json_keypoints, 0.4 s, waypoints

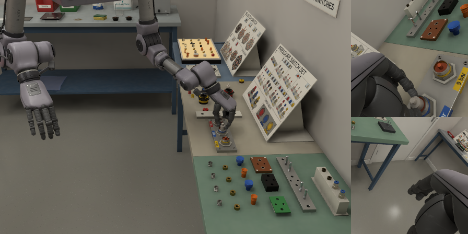R 350 -300 213, 0 0 -100, 100 0 0, 96, tips 15 -12 123, 26 105 124, 5 106 125, -16 106 122, -40 102 103. L 435 345 52, 0 0 -100, -87 -50 0, 7, tips 15 -30 125, 22 -61 126, 5 -43 69, -11 -41 60, -27 -39 55. Base. Camera 1361 -521 781, -72 49 -49, 56 83 1
{"right": {"points": [350.1, -299.8, 333.4, 292.1, -299.9, 213.4, 408.1, -299.7, 213.4], "thumb": [15.0, -12.1, 123.0], "index": [25.9, 105.5, 124.4], "middle": [5.0, 106.4, 125.3], "ring": [-16.1, 106.3, 121.7], "little": [-39.7, 102.1, 103.2]}, "left": {"points": [435.1, 344.9, 172.5, 422.7, 338.0, 52.5, 446.4, 351.7, 52.4], "thumb": [14.7, -29.9, 124.6], "index": [21.7, -61.3, 125.8], "middle": [5.0, -43.3, 68.5], "ring": [-11.5, -40.8, 60.2], "little": [-27.3, -38.6, 55.1]}, "base": [0.0, 0.0, 0.000]}

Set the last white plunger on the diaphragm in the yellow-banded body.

{"right": {"points": [349.7, -299.7, 333.6, 291.7, -300.1, 213.6, 407.7, -299.7, 213.6], "thumb": [15.0, -12.0, 123.1], "index": [25.9, 105.4, 124.4], "middle": [5.0, 106.3, 125.3], "ring": [-16.1, 106.2, 121.8], "little": [-39.7, 102.0, 103.2]}, "left": {"points": [414.5, 365.3, 202.5, 396.5, 355.0, 82.6, 431.4, 375.5, 82.4], "thumb": [14.7, -21.7, 124.6], "index": [22.8, -70.9, 125.7], "middle": [5.0, -43.3, 72.0], "ring": [-11.5, -39.7, 64.9], "little": [-27.3, -37.6, 57.6]}, "base": [0.1, -0.1, 0.000]}
